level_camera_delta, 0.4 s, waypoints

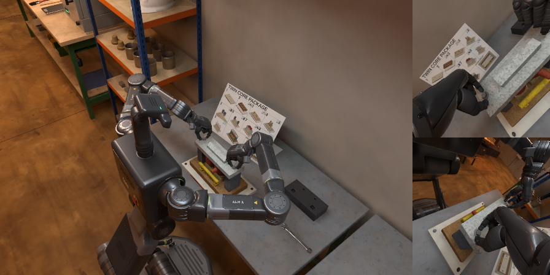R 126 1127 995, 0 100 1, -88 0 48, 6, tips 14 32 124, 16 61 124, 6 45 63, -10 43 56, -22 42 51. L -16 1127 1186, 0 100 0, -94 0 -35, 10, tips 15 -29 124, 15 -65 125, 7 -44 74, -10 -40 66, -21 -39 59. Base. Camera 2185, 0 69 72, 100 0 0

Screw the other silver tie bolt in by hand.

R500501500499427499494t502507499i501498500m500499506r500498505l501498505 L502500501500427500492t500495500i500507500m500500500r500500500l500500500 B500500500
